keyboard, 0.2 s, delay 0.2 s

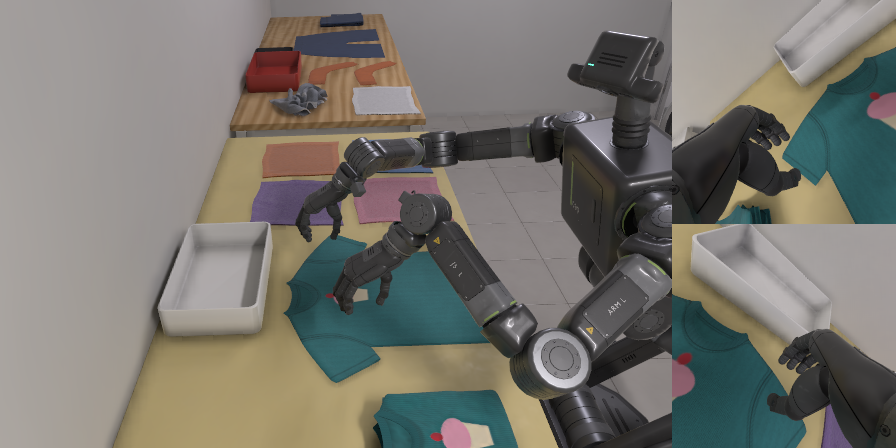R -56 734 1122, 0 100 0, -100 0 -2, 44, tips 15 18 124, 21 77 126, 4 77 125, -12 78 122, -28 80 110. L 36 685 820, 1 100 0, 100 -1 2, 42, tips 15 -19 124, 21 -76 126, 4 -77 125, -12 -78 122, -28 -80 109. Base. Camera 823, -1 53 85, 100 3 0

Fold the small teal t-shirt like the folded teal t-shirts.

R> a2 f10 s1 z2 L> a22 f17 w12 z3
